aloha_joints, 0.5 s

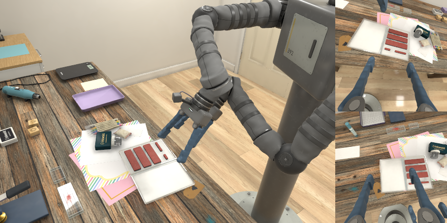R joints 91 -3 -107 84 -145 78 -123, 591 161 913, 55 14 -83, 33 -94 6, 110. L joints 29 8 -64 110 33 -131 -54, 507 11 831, 69 17 -71, 32 -94 9, 100. Camera 733 801 1496, -16 -81 -56, -98 18 2
[0.503, 0.147, -1.109, 1.918, 0.574, -2.287, -0.934, 0.81, 1.590, -0.061, -1.868, 1.459, -2.530, 1.366, -2.152, 0.89]

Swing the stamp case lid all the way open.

done
